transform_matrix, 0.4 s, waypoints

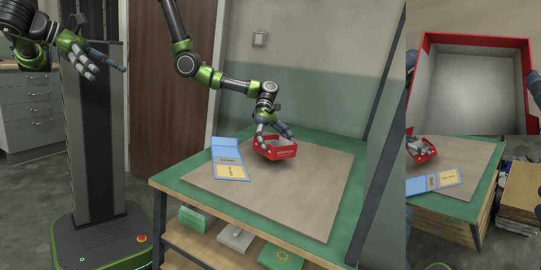R 402 -60 311, 60 62 -50, 72 -69 0, 126, tips 0 -75 146, 12 74 147, -12 74 147. L 573 475 85, 74 -5 -67, -12 -99 -6, 105, tips 0 62 145, 12 -61 147, -12 -60 147. Base. Camera 1111 -235 390, -77 55 -33, 55 83 9
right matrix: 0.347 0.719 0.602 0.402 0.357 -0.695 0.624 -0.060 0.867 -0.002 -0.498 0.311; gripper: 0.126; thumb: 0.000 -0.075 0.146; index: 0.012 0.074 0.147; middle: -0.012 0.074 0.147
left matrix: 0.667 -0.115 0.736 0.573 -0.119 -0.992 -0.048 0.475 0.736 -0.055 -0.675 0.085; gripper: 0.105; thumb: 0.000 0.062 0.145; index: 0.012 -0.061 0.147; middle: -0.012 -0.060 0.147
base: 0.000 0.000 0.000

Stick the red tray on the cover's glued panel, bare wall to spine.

right matrix: 0.347 0.720 0.602 0.402 0.357 -0.694 0.625 -0.061 0.867 -0.002 -0.497 0.311
left matrix: 0.645 0.355 0.676 0.571 0.206 -0.933 0.294 0.396 0.736 -0.051 -0.675 0.105; gripper: 0.090; thumb: 0.000 0.052 0.147; index: 0.012 -0.052 0.148; middle: -0.012 -0.053 0.148
